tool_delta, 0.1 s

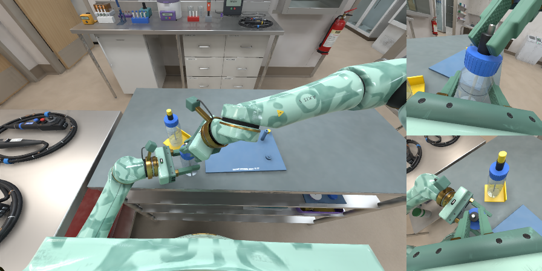R -50 367 243, -58 77 26, 42 1 91, 19. L -34 451 246, 92 22 32, 33 0 -94, 57. Camera 530, 0 79 61, 100 0 0

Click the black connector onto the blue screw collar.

R498500502500501500517 L499500501500500500490
